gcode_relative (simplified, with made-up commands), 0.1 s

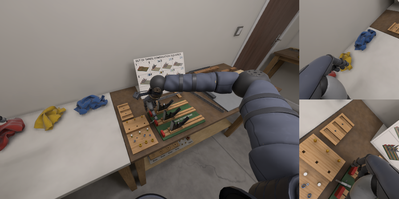R 520 -123 89, -33 -9 -94, 90 26 -34, 72, tips 15 -12 123, 15 106 124, 6 44 75, -10 40 67, -22 39 60. L 372 371 306, 0 0 -100, -100 0 0, 96, tips 15 12 123, 21 -106 124, 4 -106 125, -13 -107 122, -28 -104 102. Base. Camera 131 -20 569, 72 -18 -68, -24 -97 0

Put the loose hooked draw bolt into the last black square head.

T1 G91 G1 X0.4 Y-1.8 Z-4.4 A0.3 B-2.7 C1.0 S58.7
T1 M100 (thumb) 0.3 7.5 0.6
T1 M100 (index) 0.0 -12.0 1.0
